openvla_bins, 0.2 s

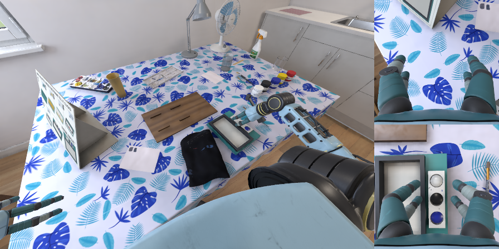R 290 -32 677, -28 24 93, 83 -42 36, 59, tips 19 -38 131, 19 37 131, -19 38 131, -19 -39 131. L -456 244 373, -1 13 99, 100 -1 1, 112, tips 19 66 131, 19 -66 131, -19 -66 131, -19 66 131. Base. Head -26 52. Camera 566, 0 -61 -79

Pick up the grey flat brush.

128 123 121 128 128 128 136 128 128 128 128 128 128 128 128 128 128 128 128 128 128 128 128 128 128 255 128 128 128 128 128 128 128 128 128 128 128 128 128 128 128 128 128
